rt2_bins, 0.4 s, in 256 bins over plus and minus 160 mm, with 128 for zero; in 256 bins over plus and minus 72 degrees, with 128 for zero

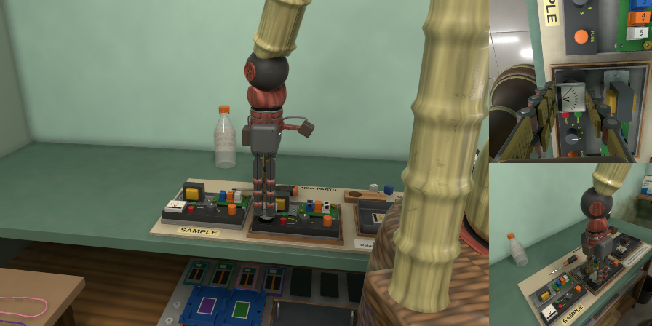R 505 182 963, 0 0 -100, 93 -38 0, 39. Base. Camera -277 392 1375, 91 -19 -37, -21 -98 -1

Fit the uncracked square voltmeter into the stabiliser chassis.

0 129 129 125 128 128 128 254 128 128 128
